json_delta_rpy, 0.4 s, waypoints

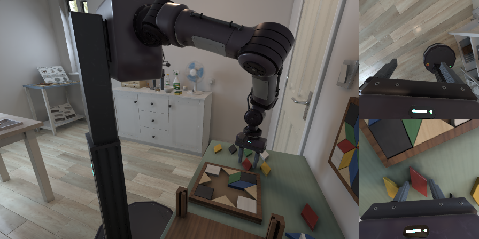R 390 -365 19, 0 0 -100, -30 95 0, 51. L 339 365 244, 0 0 -100, 0 -100 0, 110. Base. Camera -201 -740 442, 51 79 -34, 84 -54 1

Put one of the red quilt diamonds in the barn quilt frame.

{"right": {"position": {"x": 0.0, "y": -0.1, "z": -0.2}, "grip": 0.28}, "left": {"position": {"x": 0.1, "y": -0.4, "z": 0.1}, "rotation": {"roll": 0.0, "pitch": -0.1, "yaw": 0.0}}, "base": {"forward": 0.1, "left": 0.2, "turn_left": 0.1}}
